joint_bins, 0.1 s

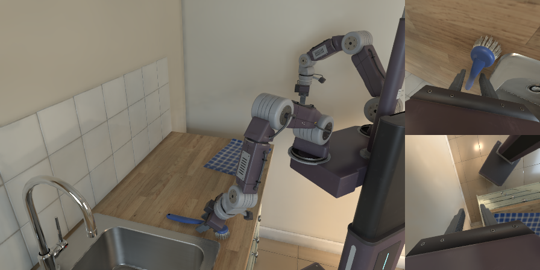R joints -5 28 94 0 58 -40, 454 -153 201, 0 -1 -100, -70 71 0, 44. L joints 106 57 104 70 42 -125, 114 594 27, 60 19 -77, -61 74 -29, 40. Torso joints 776. Camera -604 945 744, 81 -40 -43, -45 -89 -1

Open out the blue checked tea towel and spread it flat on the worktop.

128 128 128 128 128 128 102 123 116 135 121 119 138 92 128
